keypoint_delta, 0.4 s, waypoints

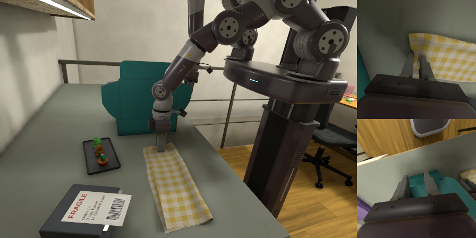R 64 264 896, -6 100 -2, 24 0 -97, 40. L -35 400 628, 1 100 -5, 30 -5 -95, 20. Base. Camera 413, 4 40 91, 100 -9 0

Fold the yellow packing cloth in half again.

R499500500501501500500500500 L505505490495500511504499485 B500500500
